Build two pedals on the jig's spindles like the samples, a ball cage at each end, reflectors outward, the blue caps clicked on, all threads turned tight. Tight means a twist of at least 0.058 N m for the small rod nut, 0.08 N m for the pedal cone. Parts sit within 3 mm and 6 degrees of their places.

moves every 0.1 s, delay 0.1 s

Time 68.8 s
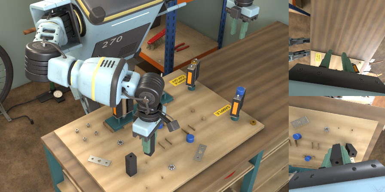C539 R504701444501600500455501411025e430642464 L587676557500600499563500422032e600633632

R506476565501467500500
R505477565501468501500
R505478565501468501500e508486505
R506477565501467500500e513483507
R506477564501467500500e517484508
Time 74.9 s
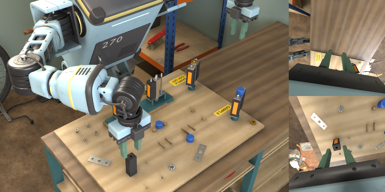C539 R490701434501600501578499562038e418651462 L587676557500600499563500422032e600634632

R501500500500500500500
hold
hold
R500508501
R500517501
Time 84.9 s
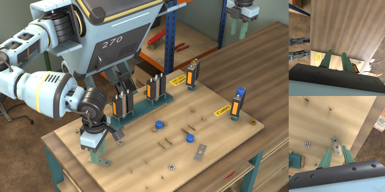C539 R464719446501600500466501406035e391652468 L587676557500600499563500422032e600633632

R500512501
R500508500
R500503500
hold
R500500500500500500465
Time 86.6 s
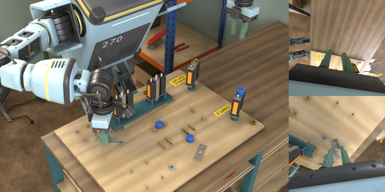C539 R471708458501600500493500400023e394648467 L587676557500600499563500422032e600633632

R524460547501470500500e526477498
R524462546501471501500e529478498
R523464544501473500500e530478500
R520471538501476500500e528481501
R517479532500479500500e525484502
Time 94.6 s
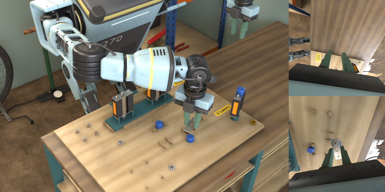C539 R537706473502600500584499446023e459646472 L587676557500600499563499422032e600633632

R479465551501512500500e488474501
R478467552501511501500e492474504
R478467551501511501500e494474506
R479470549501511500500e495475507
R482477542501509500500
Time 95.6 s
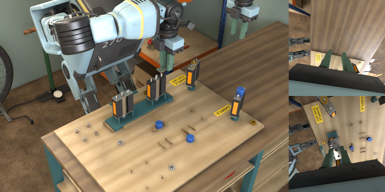C539 R518682516500600501562500422023e452627475 L587676557500600499563500422032e600633632

hold
hold
R490504500
R480507500500499500500
R480512500
R486515500501499500500
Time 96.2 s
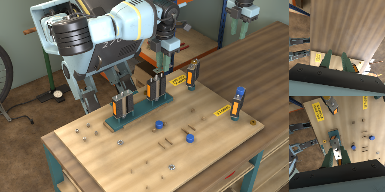C539 R514684516500600500563500422023e449628473 L587676557499600499563500422032e600633632

R493514501
R498510500e499502499
R500507500
R500506500
R500507500
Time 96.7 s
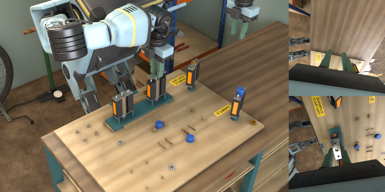C539 R510691516500600501563501423023e447630471 L587676557499600499563500422032e600633632

R500507500
hold
R500501500
hold
hold
R500503500
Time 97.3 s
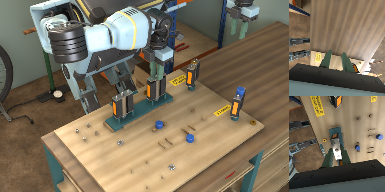C539 R510693517500600501563501423023e448631471 L587676557500600499563500422032e600633632

R500506500
R500506500
R500504500
hold
hold
R500502500500500500510
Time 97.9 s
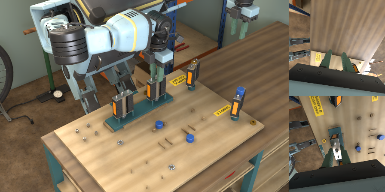C539 R510695516500600501563501422023e448633471 L587676557500600499563500422032e600633632

hold
R500501500
hold
R500497500
R500494500
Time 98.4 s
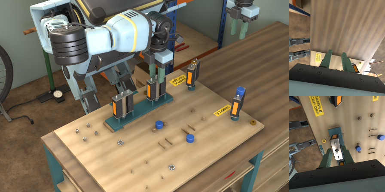C539 R510696517500600501563501423033e448633471 L587676557500600499563500422032e600633632

R500492500
R500492500
R500494500
hold
hold
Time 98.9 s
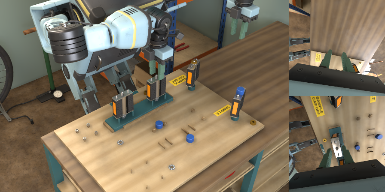C539 R510692517500600501563501423033e447631471 L587676557500600499563500422032e600633632

hold
R500498500 L500498500e501502498
R500492500e501507497 L500491500e504508496
R500484500499500499500e502511495 L500483500e506509494
R500477500e502505497 L500477500499500499500e504502494
R500474500e502498500 L500475500e502496495
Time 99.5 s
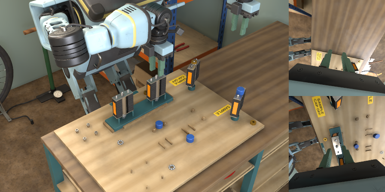C539 R510687516501600500563499423033e448634470 L587670557500600499563499422032e601636630

R500476501e502495501 L499476501e501493495
R500479500e500491503 L499478500e500489496
R500480500499500500500e499488504 L500479500500500500500e498488498
R500477500e498486505 L500477500e497486499
R499477501e497486506 L500477501e496485499
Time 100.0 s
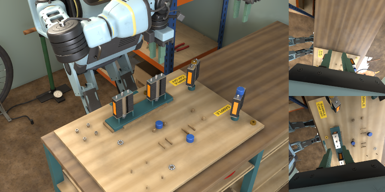C539 R510674517502600499563498423033e448630471 L587657557501600498563498422032e601631628

R500477501e496486507 L499477501e495485498
R500478500e496487508 L500479500e494486498
R500482500e495491509 L500483499e494490497
R500489500501500501500e495495510 L501489498e493493497
R501497500e496503509 L501497499501500501500e494500497
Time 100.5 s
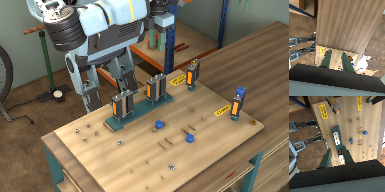C539 R510662517502600499563499423033e446623475 L587646557501600498563498422032e599624627

R500503499501500501500e499509504 L501504499e497506496
R500504499
hold
hold
L499498501500500500500
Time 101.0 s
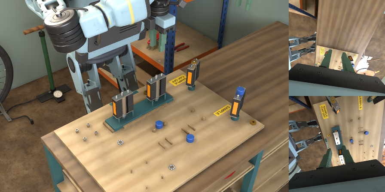C539 R510663516500600501563501423033e445625477 L587647557500600499563500422032e597625626

R496502498500499500489e495497498
R490506492500497500500e486493495
R480513483500494500500e472497491
R468521474500491500500e458508488
R458527467500488500500e446516487
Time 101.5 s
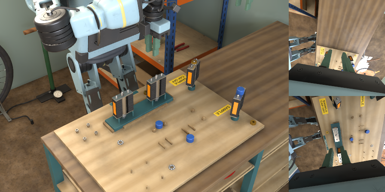C539 R504667511500600501568500427022e439623475 L587647557499600499563500422032e597625626

R455530464500487500500e441518490
R454530464500487500500e440516496
R454530464500487500500
R455532464500487500500
R456534465499487500500
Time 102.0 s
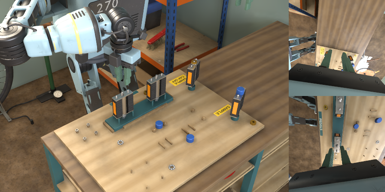C539 R480683492501600501583500445022e408632472 L587647557499600499563500422032e597624626

R459538467499488500500
R464543471500489500500
R471544477500491500500
R479541483499494500500
R488532490499497500500
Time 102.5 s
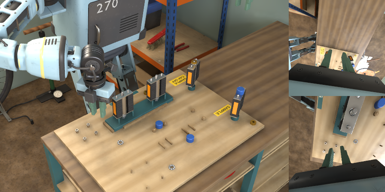C539 R461705477501600501592500462022e385639477 L587647557499600499563500422032e597625626

R494522496500498500500
R498512498
hold
hold
hold
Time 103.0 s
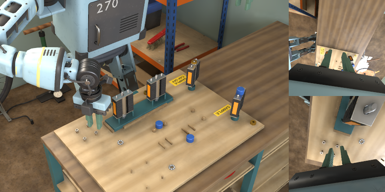C539 R459714475501600501593500464022e383642479 L587647557500600499563500422032e597624626

hold
R501506499500501500500
R501512499
R501516500
R501516500
R500512500
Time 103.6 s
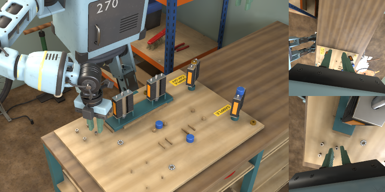C539 R459719475501600501593500463022e384644479 L587647557500600499563500422032e597624626

R500507500
hold
hold
R500500500499500500478
hold
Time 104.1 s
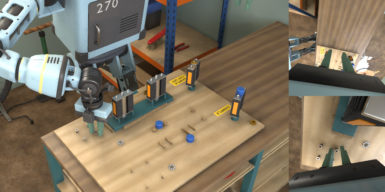C539 R459722475501600501593500463022e385645479 L587647557500600499563500422032e597624626

hold
hold
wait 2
R501489500500498499500
R503477502500493499500
R510462508500476500500
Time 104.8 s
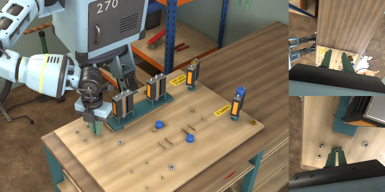C539 R459720475501600500593499464009e384645479 L587647557499600499563500422032e597624626

R517452515500459501500
R521447519500449500500
R522449521500445500500e520480490
R523459522500444500500e525482490
R523470522500444500500
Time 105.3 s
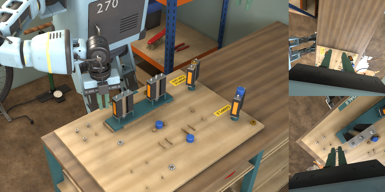C539 R468696483502600500593499536009e390636475 L587647557500600499563500422032e597625626

R523479521500444500500
R522487520500445500500
R520494518500451500500
R516499515500460500500e521498498
R511505510500473499500
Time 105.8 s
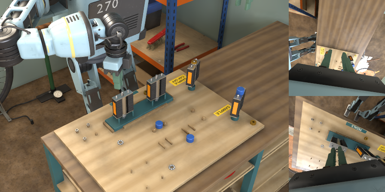C539 R479685494501600500520499598009e405633472 L587647557500600499563500422032e597625626

R506508506500485499500
R502508503500494500500
hold
hold
R500500500500500500500
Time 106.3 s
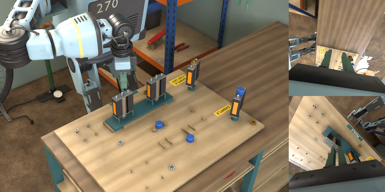C539 R482688497501600500493500600009e409634472 L587647557500600499563500422032e597625626

hold
R503501499
R506502499
R508503500
R507504500
R504506500
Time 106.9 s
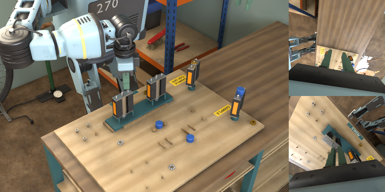C539 R485689497501600500493500600009e411634472 L587647557500600499563500422032e597624626

R501507500
R500507500
R500507500
R500507500
R500506500
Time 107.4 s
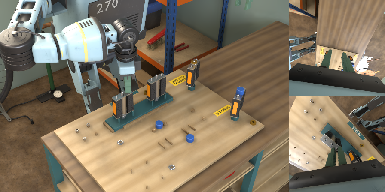C539 R486693497501600500493500600009e412636472 L587647557500600499563500422032e597624626

hold
R500501500
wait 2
R500501500500518500500
R500501501500536500500
R500501501500549500500e500501500
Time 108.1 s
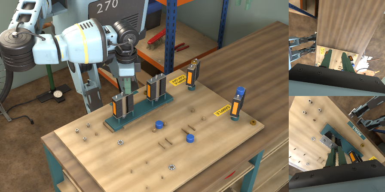C539 R486694497501600500502500600009e412637472 L587647557500600499563500422032e597624626

R500501501500554500500
R500501501500557500500
R501501500500558500500
R501501500500558500500
R500501500500558500500e501503500
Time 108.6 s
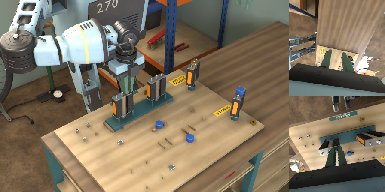C539 R486694497501600499584500554009e412639472 L587647557500600499563500422032e597624626

R500501500500557500500
R500501500500558500500
R501501500500559500500
R500501500500557500500e501503501
R500501500500557500500
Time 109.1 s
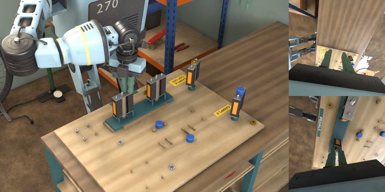C539 R486694497500600500588500452009e413642472 L587647557500600499563500422032e597625626

R500501500500558500500
R500501500500557500500
R500501500500558500500e500504500
R500501500501558500500
R500501500501558500500
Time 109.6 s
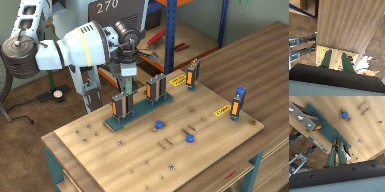C539 R486694497500600500501500400009e413644473 L587647557500600499563500422032e597625626

R500501500500558500500
R500500500500557500500e500503501
R500500500501558500500
R500500500501558500500
R500500501500558500500
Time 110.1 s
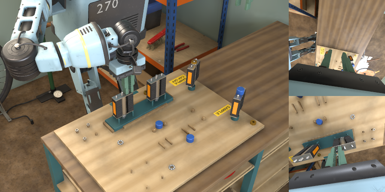C539 R486694496500600501413501451009e412646473 L587647557500600499563500422032e597625626

R500500501500556500500e499504501
R500500501500547500500
R500499501500535500500
R500499501500520500500
hold
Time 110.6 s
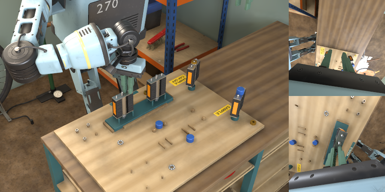C539 R486694496500600501408500538009e412649474 L587647557500600499563500422032e597625626

hold
hold
R501500500501500500510
R501500500501500500506
hold
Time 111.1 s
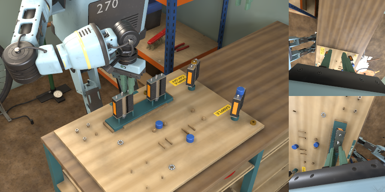C539 R486694496501600501410500544016e412649474 L587646557500600499563500422032e597625626

hold
R499498500500490500500
R500495501499473500500
R500493501499458500500
R500492500499448500500
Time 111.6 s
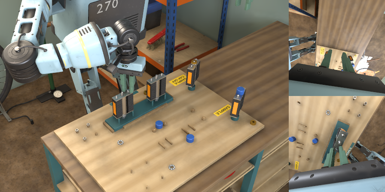C539 R486692497500600501402500519015e412648474 L587647557500600499563500422032e597625626

R500493499500444500500e499489498
R500496500500442500500e499490498
R500498500500442500500e500493498
R500501501500442500500
R500500500500443500500
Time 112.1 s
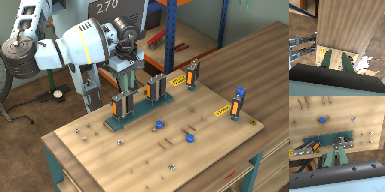C539 R486690497500600500434500425015e413644473 L587647557499600500563500422032e597625626

R500499500500443500500
R500500500500442500500
R500500500500442500500e500493499
R500500500500442500500
R500500500500442500500
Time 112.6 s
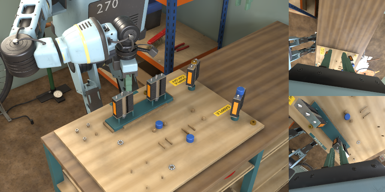C539 R486690497501600500532500405015e412642472 L587647557500600499563500422032e597625626

R500500500500442500500
R500500499500442500500
R500500499500442500500
R500500500500443500500e500494499
R500500500500443500500
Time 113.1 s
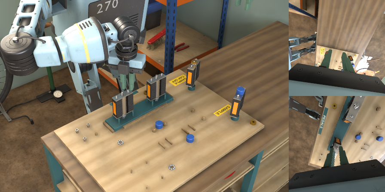C539 R486690497500600501599500483015e412641472 L587647557500600499563500422032e597625626

R500501500500442500500
R500503500500442500500
R500505500500442499500
R500507500500442499500e499497500
R500507500500443500500
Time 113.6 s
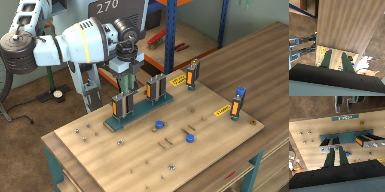C539 R486692497501600501562499578015e412639472 L587647557500600499563500422032e597625626

R500505500500449500500
R500503500500458500500
R500501500500472500485
R500500500500487500500
hold
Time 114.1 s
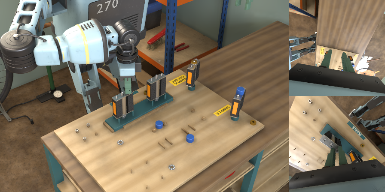C539 R486694497500600500493500600010e412638472 L587647557500600499563500422032e597625626

hold
R500500500500510500500
R500500500500527500500
R500500500500542500500
R500500500500551500500e500501500
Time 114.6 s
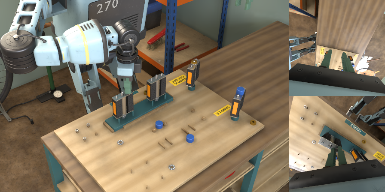C539 R486694497500600501518499598009e412639472 L587647557500600499563500422032e597625626

R500500500500556500500
R500500500500557500500
R500500500500558500500
R500500501500558500500
R500500501500558500500e501502501
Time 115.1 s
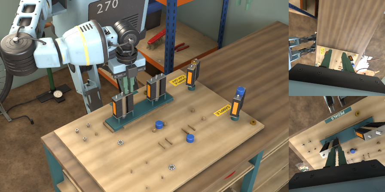C539 R486694497501600501594499535009e412641472 L587647557500600499563500422032e597625626

R500500500500558500500
R500500500500558500500
R500500501500559500500
R500500501500558500500e501504500
R501500501501557500500
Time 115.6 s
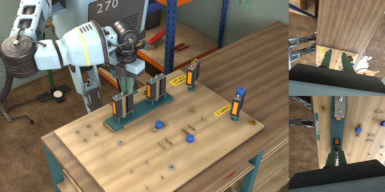C539 R486694497501600500576499435009e412643473 L587647557500600499563500422032e597625626

R501500500501558500500
R501500500501558500500
R500500501500558500500e500503501
R500500501500558500500
R500500501500557500500
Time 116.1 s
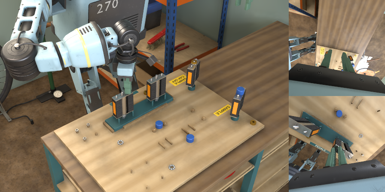C539 R486694497500600500480500402009e412646473 L587646557500600499563500422032e597625626

R501500500500558500500
R501500500500558500500
R500500501500558499500e499504501
R500500501500558499500
R500500501501558500500
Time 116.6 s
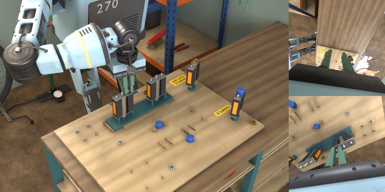C539 R486694497501600500405500469009e413649474 L587647557500600499563500422032e597625626

R500500500501553500500
R501500500500542500500
R500500500500528500500
R500500501500512500500
hold
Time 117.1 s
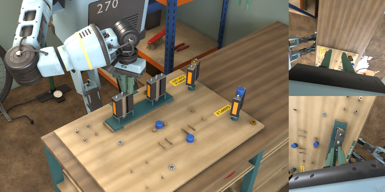C539 R486694497500600500410500543009e413652475 L587647557500600499563500422032e597625626

hold
hold
R501500500500500500510
R501500500500500500506e499496499
R500500500
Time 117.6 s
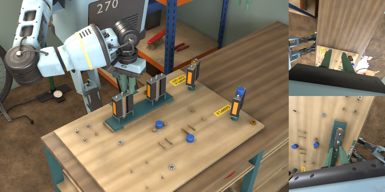C539 R486694497500600500410500543019e413652475 L587647557500600499563500422032e597625626

hold
R499499500500491500500
R500496500500474500500
R500493500500458500500
R500492500500448500500
